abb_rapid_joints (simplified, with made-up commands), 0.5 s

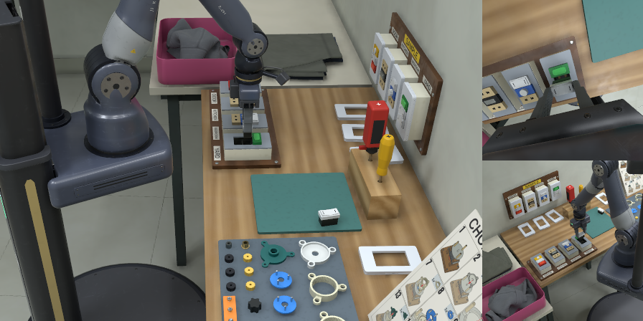R joints 9 29 115 0 36 15, 378 -51 105, -1 0 -100, -41 -91 0, 43. Torso joints 532. Base. Camera -271 -1237 943, 38 72 -58, 89 -46 2
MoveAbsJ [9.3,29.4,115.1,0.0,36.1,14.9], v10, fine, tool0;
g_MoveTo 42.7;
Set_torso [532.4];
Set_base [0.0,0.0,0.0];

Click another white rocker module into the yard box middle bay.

MoveAbsJ [9.3,30.5,115.2,0.1,34.8,14.6], v20, fine, tool0;
g_MoveTo 32.7;
Set_base [-0.1,-0.1,0.0];
